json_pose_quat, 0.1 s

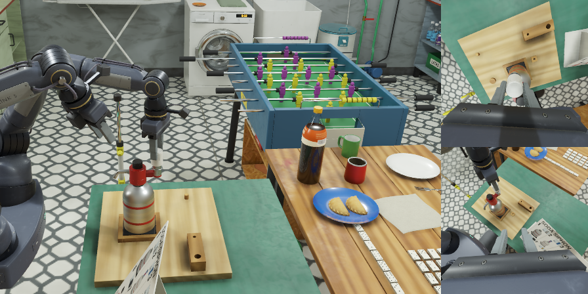R 405 -211 489, 37 34 -87, 68 -74 0, 30. L 536 35 306, 0 0 -100, -41 -91 0, 34. Base. Camera 499 -1351 1041, 15 88 -46, 99 -14 5
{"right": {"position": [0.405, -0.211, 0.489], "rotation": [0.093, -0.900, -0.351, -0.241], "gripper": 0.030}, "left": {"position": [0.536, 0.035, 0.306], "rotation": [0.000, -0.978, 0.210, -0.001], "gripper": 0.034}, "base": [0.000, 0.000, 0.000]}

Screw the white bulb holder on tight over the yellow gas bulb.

{"left": {"position": [0.536, 0.034, 0.300], "gripper": 0.000}}
